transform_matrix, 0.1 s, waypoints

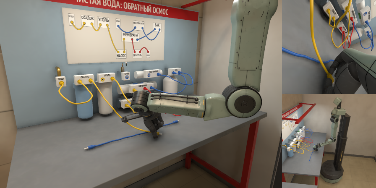R 396 -11 2, -25 -27 -93, 57 -82 8, 3, tips 22 39 129, 24 70 131, 8 52 90, -14 49 79. Base. Camera -41 609 396, 64 -73 -24, -76 -65 -1
matrix: 0.783 0.571 -0.247 0.396 0.512 -0.817 -0.266 -0.011 -0.354 0.082 -0.932 0.002; gripper: 0.003; thumb: 0.022 0.039 0.129; index: 0.024 0.070 0.131; middle: 0.008 0.052 0.090; ring: -0.014 0.049 0.079
base: 0.000 0.000 0.000

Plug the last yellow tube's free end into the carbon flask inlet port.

gripper: 0.001; thumb: 0.023 0.041 0.127; index: 0.025 0.067 0.128; middle: 0.008 0.052 0.088; ring: -0.014 0.048 0.079
